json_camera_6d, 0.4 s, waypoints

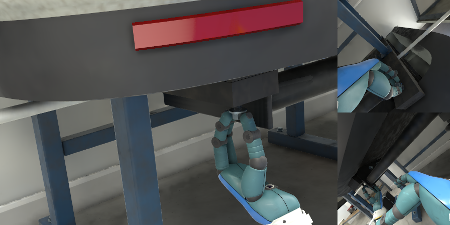R 320 52 682, -86 22 -46, -50 -18 85, 96, tips 15 -12 123, 21 106 124, 4 106 125. L 91 11 634, -11 -96 -28, 56 17 -81, 13, tips 15 -33 124, 23 -60 125, 7 -61 126. Base. Camera 363, -11 -96 -27
{"right": {"position": [0.320, 0.052, 0.682], "rotation": [-0.105, -0.959, -0.262, -0.499, -0.177, 0.849], "gripper": 0.096, "thumb": [0.015, -0.012, 0.123], "index": [0.021, 0.106, 0.124], "middle": [0.004, 0.106, 0.125]}, "left": {"position": [0.091, 0.011, 0.634], "rotation": [-0.822, 0.242, -0.515, 0.559, 0.172, -0.811], "gripper": 0.013, "thumb": [0.015, -0.033, 0.124], "index": [0.023, -0.060, 0.125], "middle": [0.007, -0.061, 0.126]}, "base": [0.000, 0.000, 0.000]}

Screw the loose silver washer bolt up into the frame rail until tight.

{"right": {"position": [0.320, 0.052, 0.682], "rotation": [-0.105, -0.959, -0.262, -0.498, -0.177, 0.849], "gripper": 0.096, "thumb": [0.015, -0.012, 0.123], "index": [0.021, 0.106, 0.125], "middle": [0.004, 0.106, 0.125]}, "left": {"position": [0.091, 0.011, 0.633], "rotation": [-0.856, 0.227, -0.464, 0.505, 0.182, -0.844], "gripper": 0.000, "thumb": [0.017, -0.059, 0.114], "index": [0.021, -0.048, 0.121], "middle": [0.006, -0.047, 0.120]}, "base": [0.000, 0.000, 0.000]}
